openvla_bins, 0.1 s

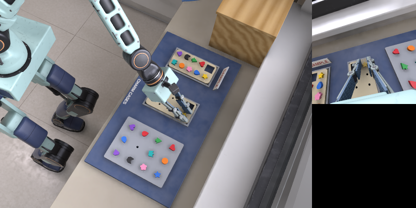R 94 31 1142, 53 59 61, -47 80 -37, 21. Camera 1098, 2 -41 -91

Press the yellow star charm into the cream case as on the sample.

128 128 127 128 128 128 0
